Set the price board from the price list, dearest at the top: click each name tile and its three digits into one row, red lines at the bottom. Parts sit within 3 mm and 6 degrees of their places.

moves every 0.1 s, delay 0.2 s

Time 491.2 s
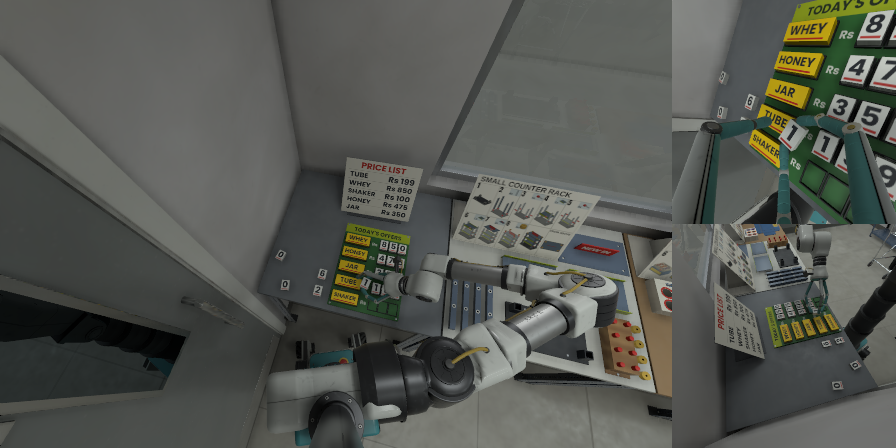C563 R525776324442577526570564469044t500472699i525514699m475514700e635668283

R511507465501487500500e508500466
R507509474501490500500m506499499
R502509483501493500500
R499507491
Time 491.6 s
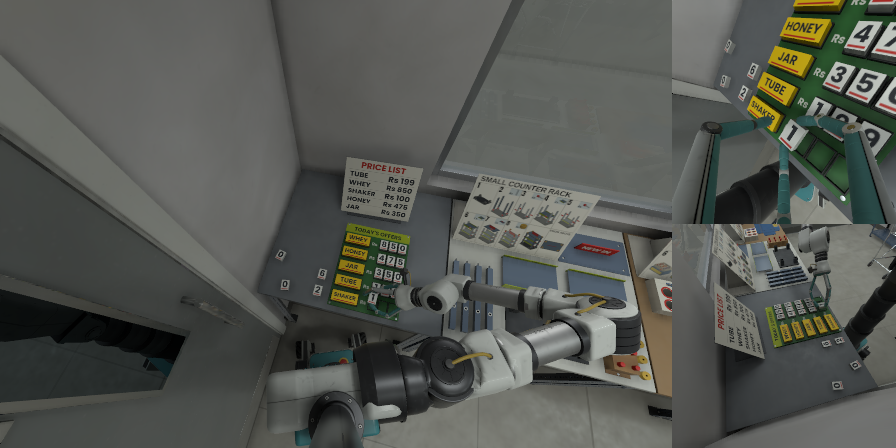C563 R530778313438577518574564479044t500472699i525514699m475514700e638668272

R498505495
Ri494499499
hold
hold
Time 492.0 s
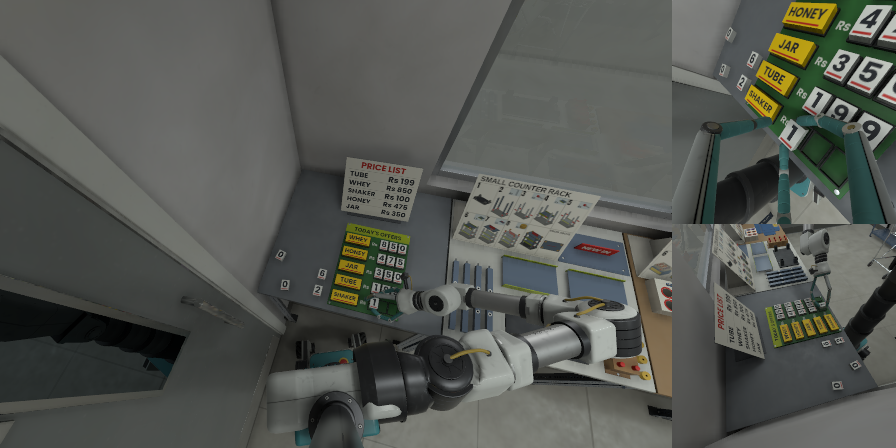C563 R531781311438577516574564482044t500472699i525514699m476514700e638668272

R496498498
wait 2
R495499499
R494501499500499499500
R494504499i493499499
R495506499
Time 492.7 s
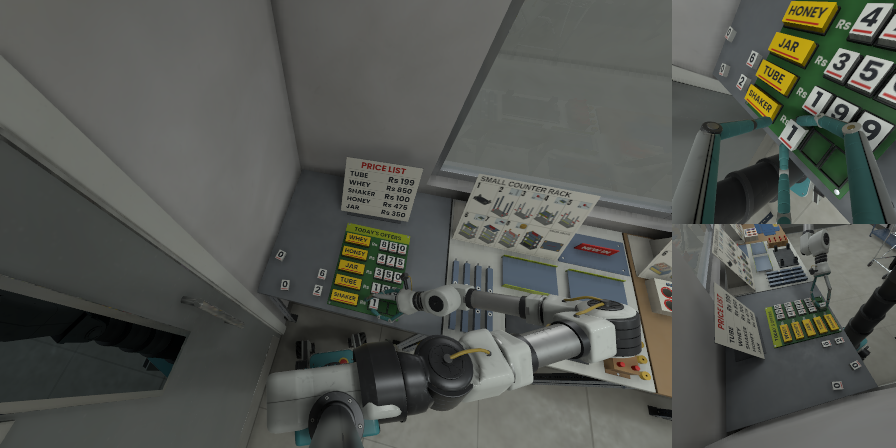C563 R531781311438577516574564482044t500472699i525514699m475514700e638669273

R496507498e499505502
R496507498t500497500i496500499m504500499e499507500
R496505498t500494500i500502499m500502499
R496503498t500494500i501503499m499503499
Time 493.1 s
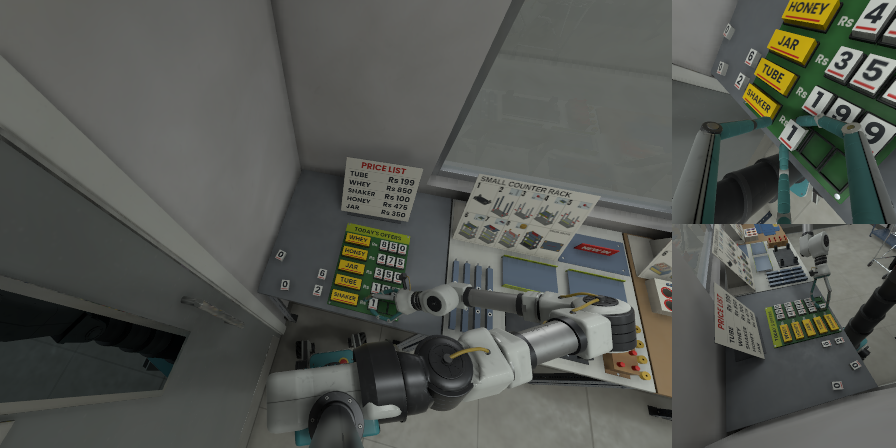C563 R530783311438577515575564482044t500472699i525514700m475514700e638670275

Ri501503499m498503499
R495497498i501502500m498502500
R493490496498500496500i502502500m497501501
R493486498497500492500i503500501m497500501
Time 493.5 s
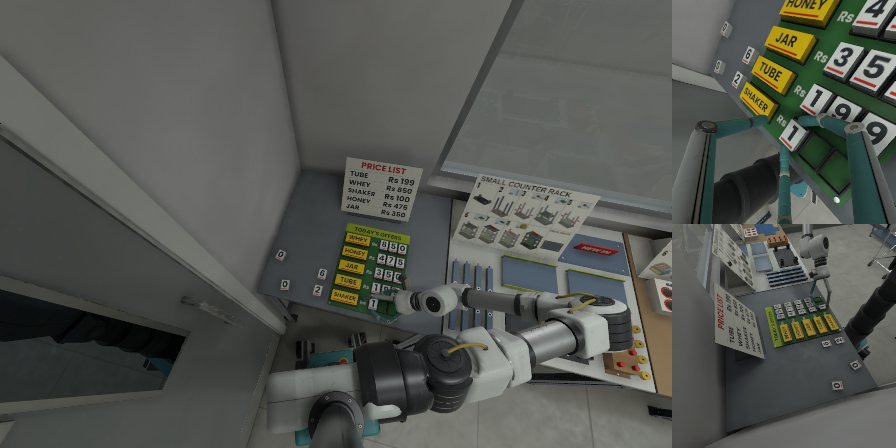C563 R530785311438577515575564482052t500466700i526517699m474517699e638671275

R493484499497500487500
R494488498496500483500
R493493496496501480500
R492497494496501478500
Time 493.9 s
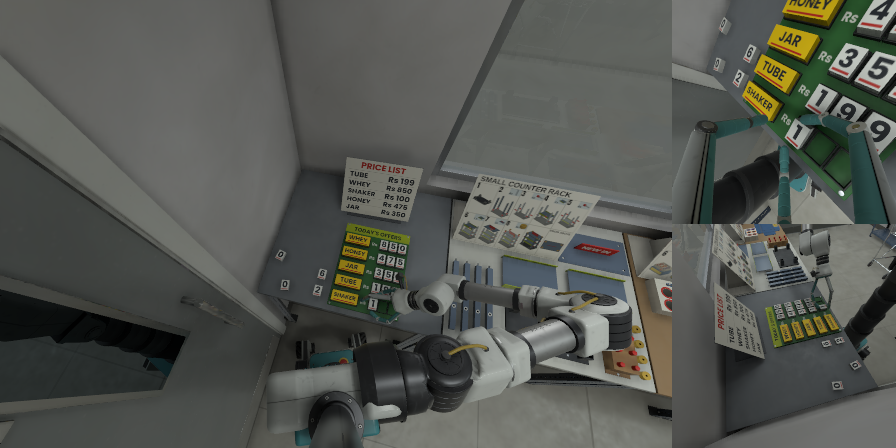C563 R529781310444582512580557481056t500465700i530517700m471517700e637670278

R491499493496501478500
R490499493496501478500
R490499492495501478500
R490501491495501478500
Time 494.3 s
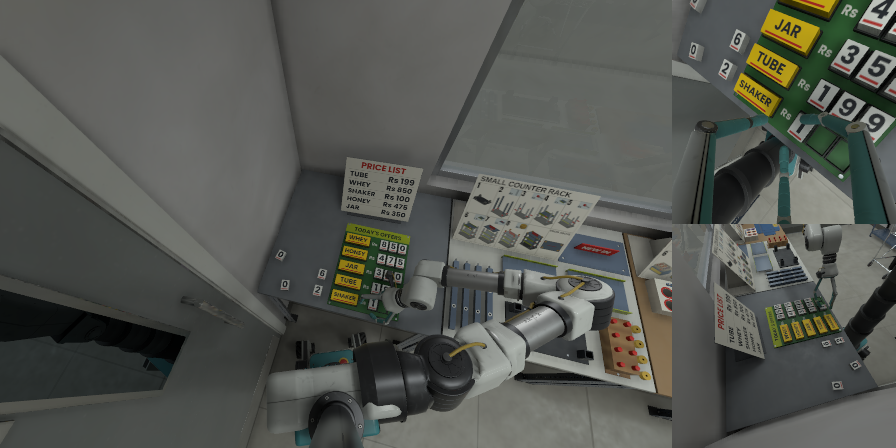C563 R528781307464593508590537479056t500465700i530517700m471517700e631674292

R490503491496500479500
R493503493497500484500
hold
hold
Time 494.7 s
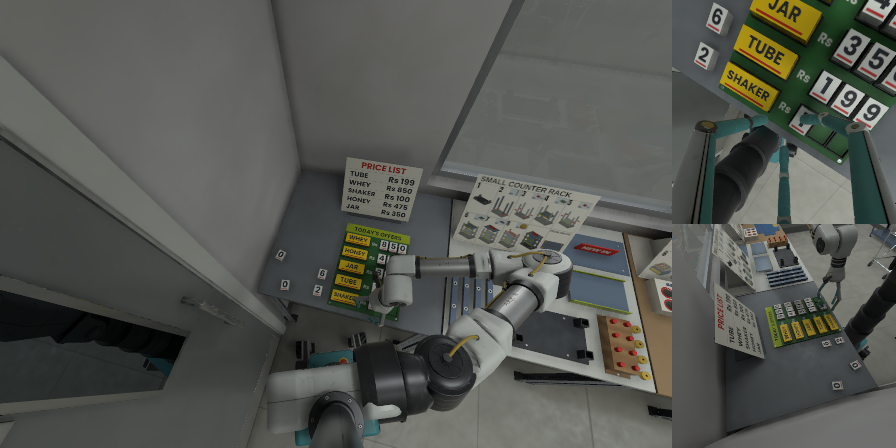C563 R526782304485599503596515477056t500465700i529517700m471517700e618681310

hold
hold
hold
hold
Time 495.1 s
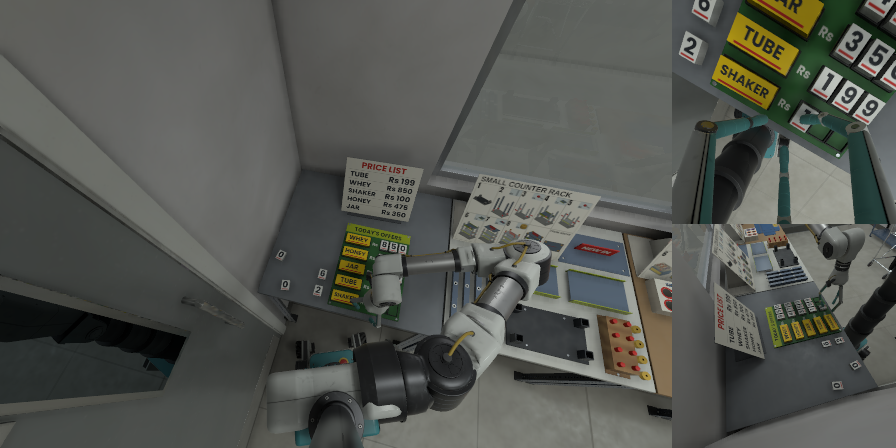C563 R527783304491600502597509476056t500465700i529517700m471517700e616682313

hold
hold
R498500500
hold
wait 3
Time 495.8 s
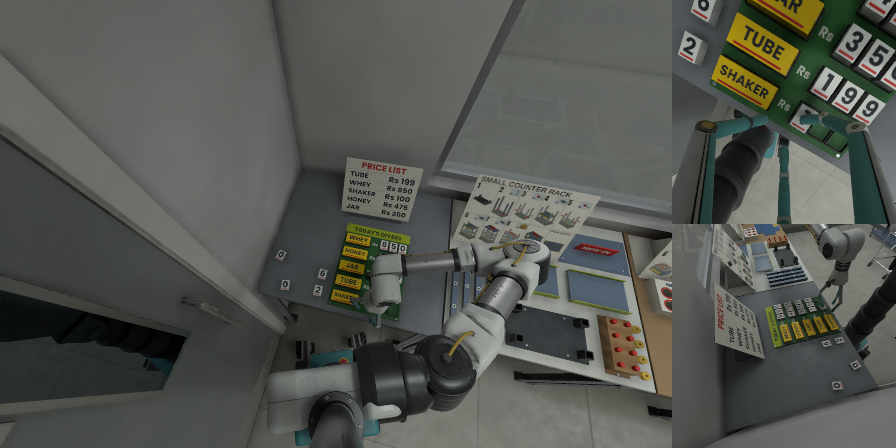C563 R526783304491600502597509476056t500465700i529517700m471517700e616682313

R501506498
R502513498e502501497
R503519498
R501522498
R500521498i502503504
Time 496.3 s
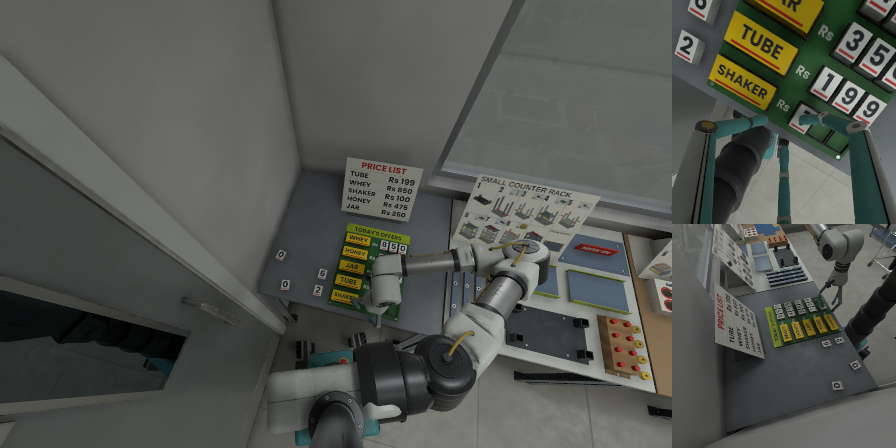C563 R527785304492600503597509477054t500465700i528514696m471517700e615682313

Ri503504506
Ri505506509
Ri506507510
Ri507508511
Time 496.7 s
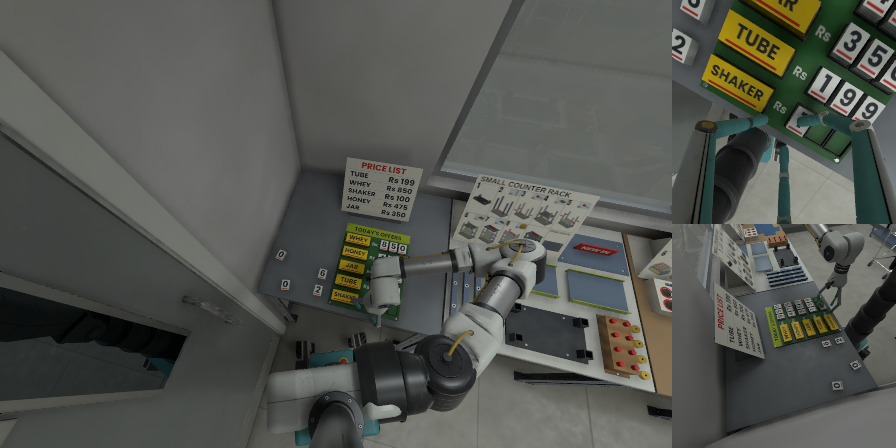C563 R528786306493600505597508477053t500465700i526513693m471517700e615683315

Ri508509512
R498515496
R498508496
R498499497i507509510
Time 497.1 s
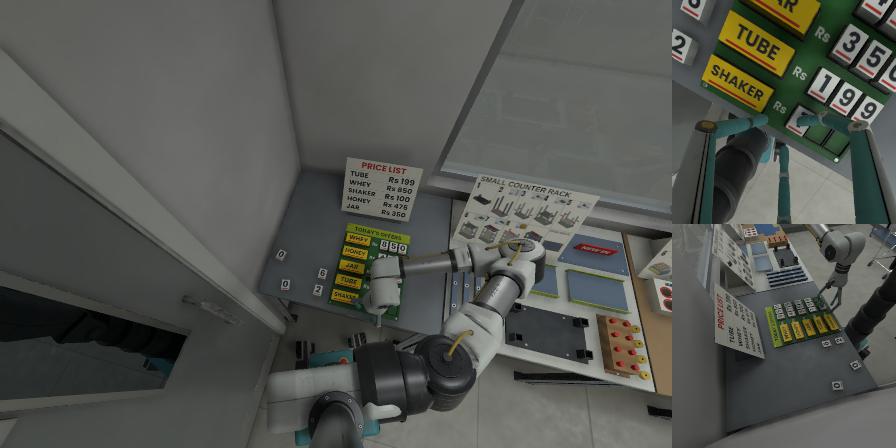C563 R528786306494600506597507477052t500465700i526513695m471517700e614683315

R494491499496499503500
R487485502497499504500i506509506
R473484507498498505500i506508503
R458485511499498505500i504503500e477500523
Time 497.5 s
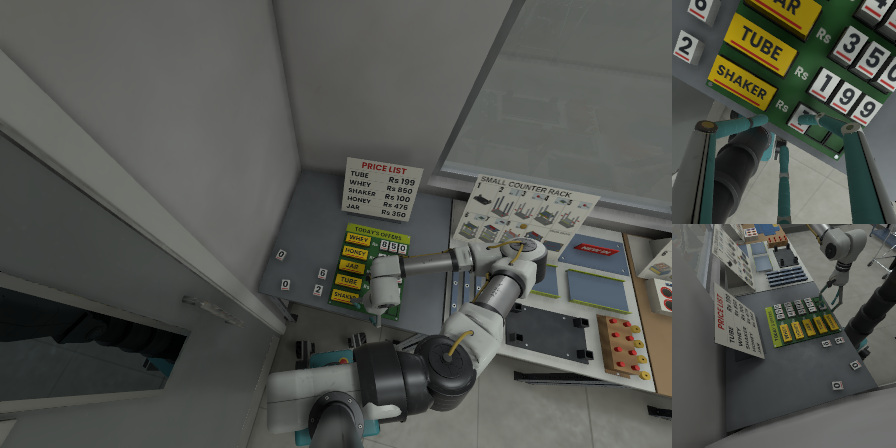C563 R526783305492600504597508477057t500465700i530520704m471517700e614682315

R445489515500497505500i498496496e465506532
R437494518501496505500i497495496e454509536
R433497519501496506500i498496496e452511533
R432498520501496506500
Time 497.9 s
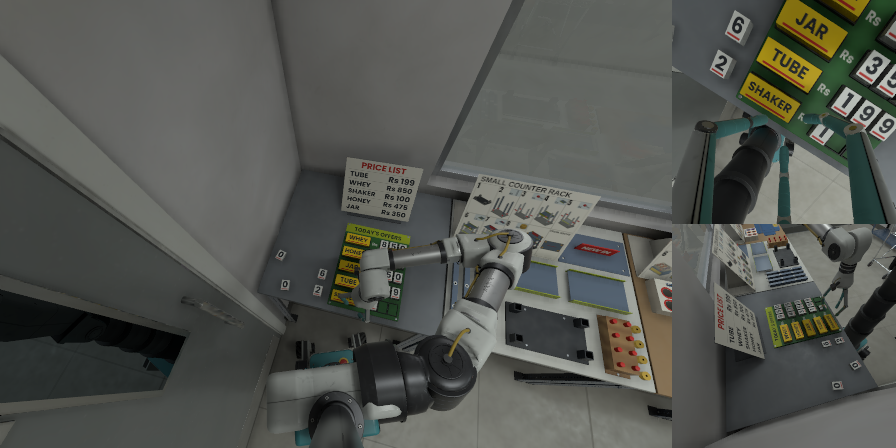C563 R511779309487599503597513480057t500465700i530519701m471517700e604684323

R432498519501497506500i500499499
R432498519501496506500
R432499520501496506500
R432499520501496506500e452509517
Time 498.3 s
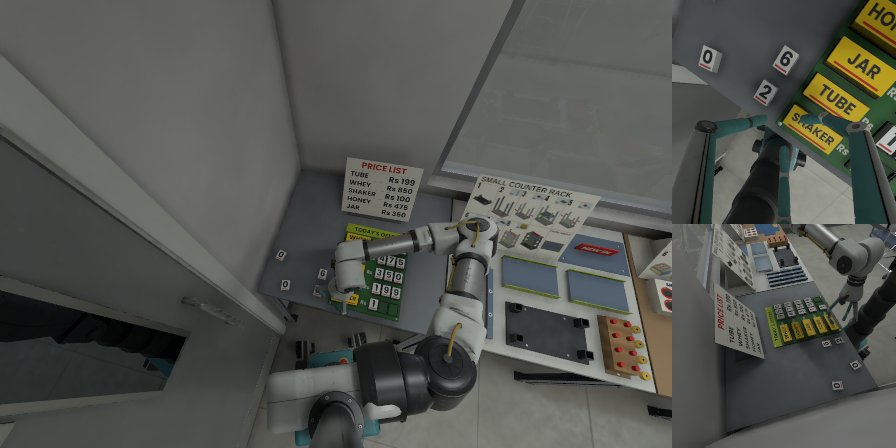C563 R490779315481598503597519484056t500465700i530517699m471517700e587688333

R432499520501497506500e452507515
R432499520501497506500
R434499520501497506500
R437501518501496506500
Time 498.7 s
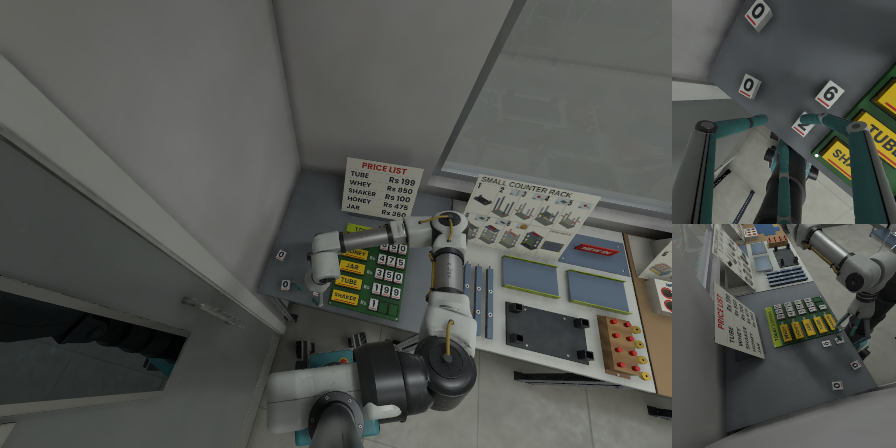C563 R469779322475597503596525488056t500465700i530517699m471517700e571690338

R445504516501497505500
R454509513501497504500
R468512509501498504500
R480514505
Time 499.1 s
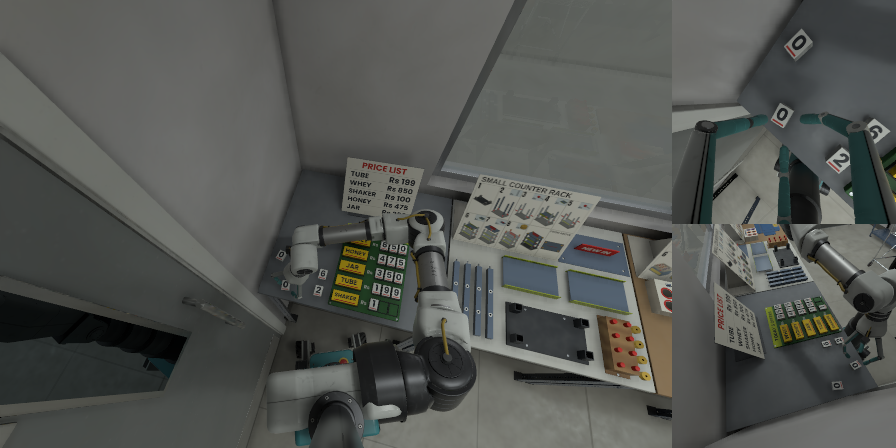C563 R451780327470595502595530492056t500465700i530517699m471517700e558694340

R490511502
R496508500
hold
hold
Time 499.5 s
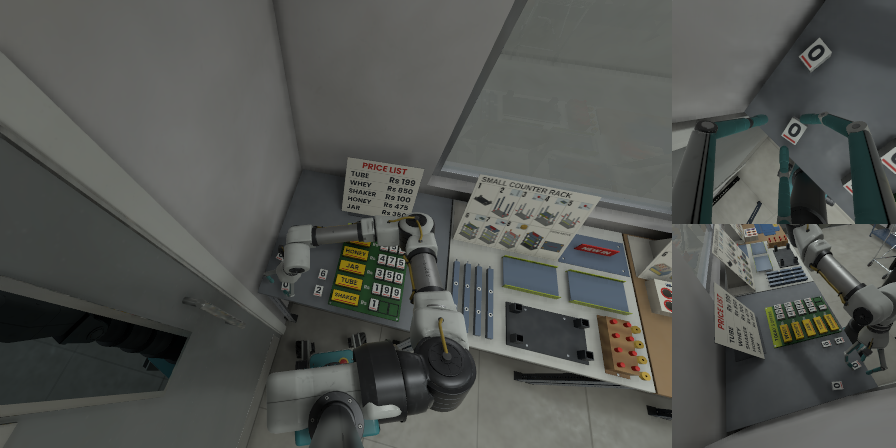C563 R446784329468595502594532493056t500465700i530517699m471517700e555696339

hold
hold
R499504498
R499508498500499500500
R499511498
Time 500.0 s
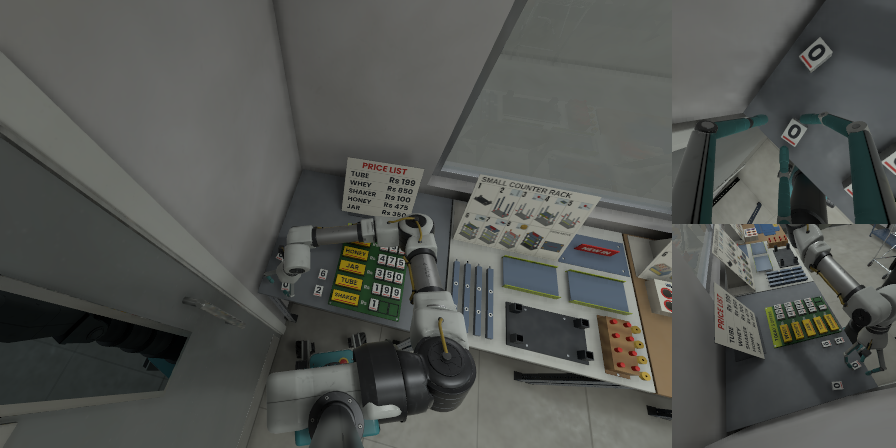C563 R446785329468595502594532493056t500465700i530517699m471517700e555697339

R499511499
R499509498
R499506499t500503500i498499500m502498500
R500503499t500505500i496498500m504497500
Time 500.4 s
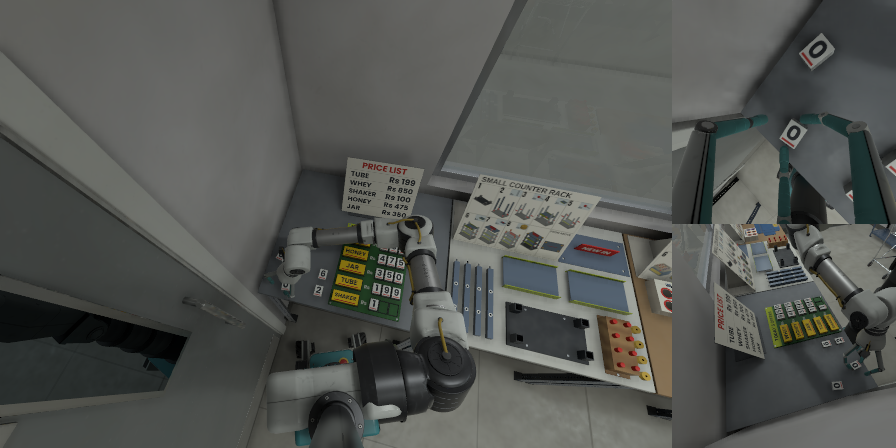C563 R446788329468595502594532494056t500465700i530517699m471517700e555699338

R501501499t500505500
R501499499t500504500i496498500m503498500
R500495499t500506499i493496499m507496499
R500489499t500516495i480488494m521488493
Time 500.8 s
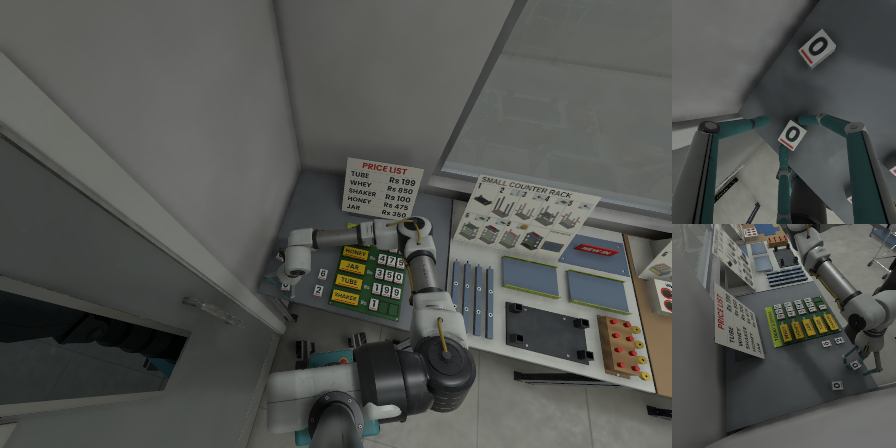C563 R446789329468595502594532494047t500471700i527515699m474515699e555699338

R501482499t500499500i499500500m501500500
R509475497500501500500m500504501
R520470494500502500500i499505501m499507501
R538473490500503500500i498503500e540481501
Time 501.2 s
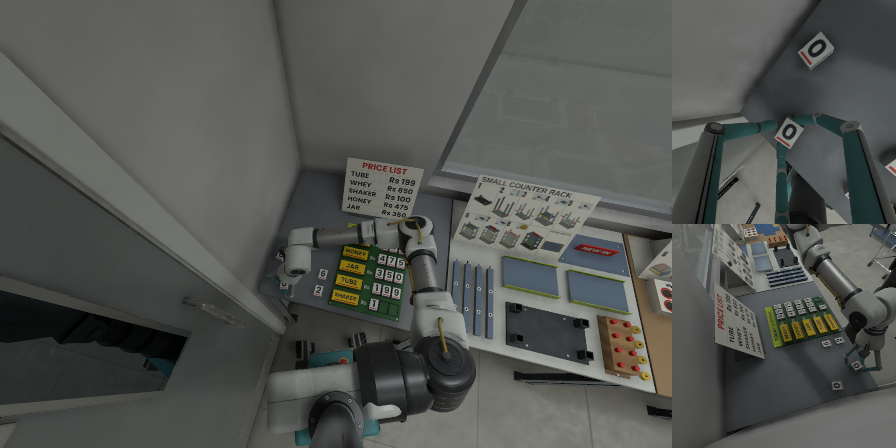C563 R446786329468595502594533494038t500477698i525511699m476510699e556697339

R555480487500503500500m501502500
R566489484500504500500m502501500
R571495483500504500500i498499500m503500500
R573498481500504499500m503499499
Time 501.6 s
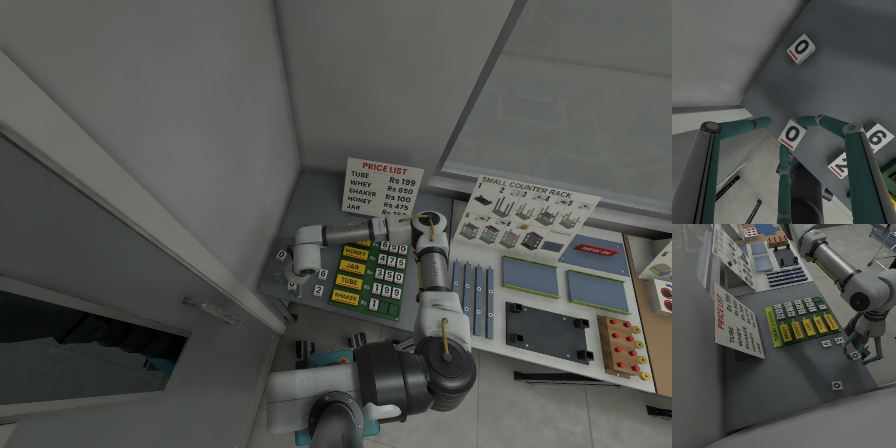C563 R459778326467594503594533491046t500472699i525516700m474516700e571692338

R573499481500503499500i497498500m503498499e572486471
R573499481500503499500e571483466
R572499482500503500500
R573499481499504500500m503498499
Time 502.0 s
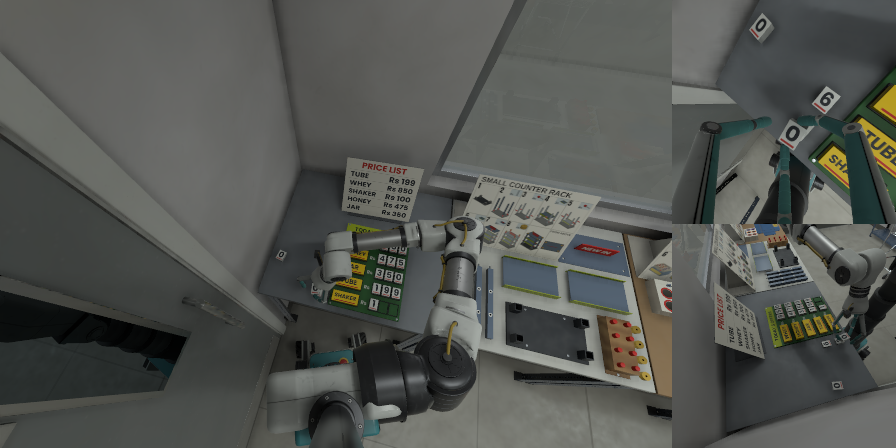C563 R482778321467594505594533487045t500472699i525515700m475515700e593688329

R573499481499504500500
R573499481500504499500i496499499
R572499482500504499500m504499500
R570499482e557469428
